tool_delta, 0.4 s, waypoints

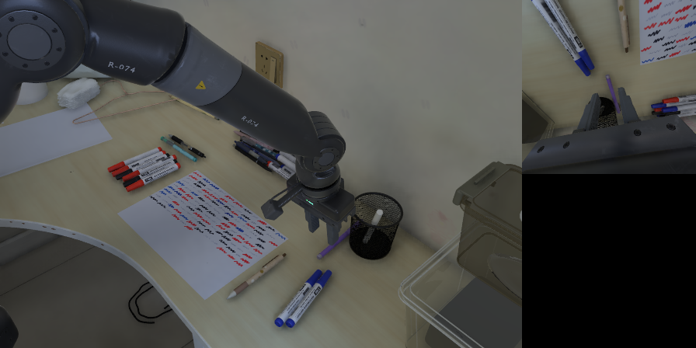R 111 634 602, 14 98 13, -70 1 71, 34. Camera 1457, 0 64 77, 100 0 0

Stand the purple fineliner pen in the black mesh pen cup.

R504501557499502500500
